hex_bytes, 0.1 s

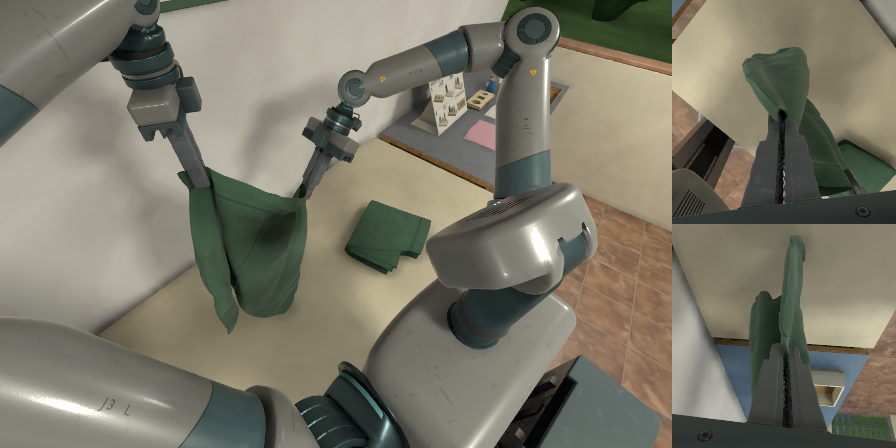R -49 506 542, -41 83 -39, 70 0 -72, 3. L -211 345 396, 7 100 2, -25 0 97, 3. Base. Camera 955, 4 75 66, 100 -5 0

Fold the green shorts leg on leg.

8147E27477F28C17E2FFF8517C68487F37F6753FFF800800800
